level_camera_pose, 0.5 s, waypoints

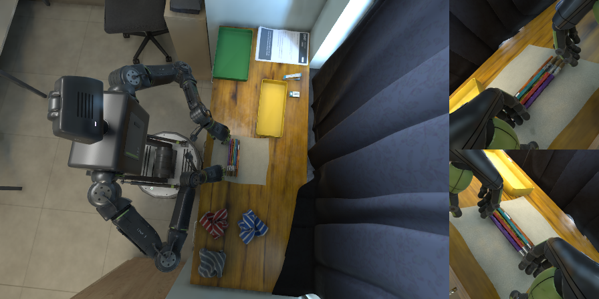R -57 1116 114, -4 100 6, 96 2 28, 33, tips 15 22 125, 21 70 125, 4 70 125, -12 71 122, -28 72 109. L -33 1127 276, -4 100 -6, -92 -1 40, 34, tips 15 -21 125, 21 -70 126, 4 -70 125, -12 -71 122, -28 -72 109. Base. Camera 1922, 0 98 20, 100 0 0
R486779279496600506596502528033t500500500i500500500m500500500r500500500l500500500 L492782319496600494408499540034t500500500i500500500m500500500r500500500l500500500 B500500500

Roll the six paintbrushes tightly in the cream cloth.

R486782281496600506596502528030t500502500i500499500m500499500 L492782319496600494409499540030t499497500m500501500
